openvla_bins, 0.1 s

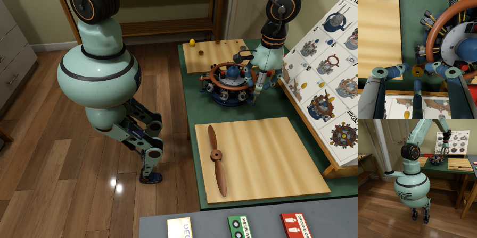R 257 -104 662, 4 67 75, 38 -70 60, 39, tips 0 -27 146, 24 14 146, -24 14 146. Base. Camera 1342, -4 -67 -74

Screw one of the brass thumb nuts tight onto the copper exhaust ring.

128 128 128 125 99 93 70 128 128 128 128 128 128 128 128 128 128 128 128
